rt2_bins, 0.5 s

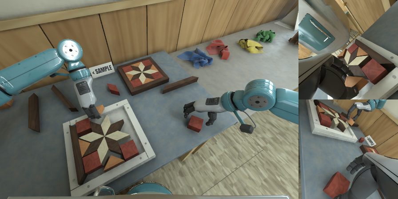R 394 -197 55, 0 0 -100, 45 90 0, 71, tips 15 4 124, 21 90 126, 4 90 126. L 408 214 90, 0 -1 -100, 89 46 0, 25, tips 15 -25 124, 22 -64 125, 4 -66 125. Base. Camera 142 0 518, 61 0 -80, 0 -100 0

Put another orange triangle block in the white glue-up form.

0 128 128 128 128 128 128 65 128 128 128 128 128 128 128 128 128 128 129 125 129 128 124 228 128 128 128 128 128 128 128 128 128 128 128 128
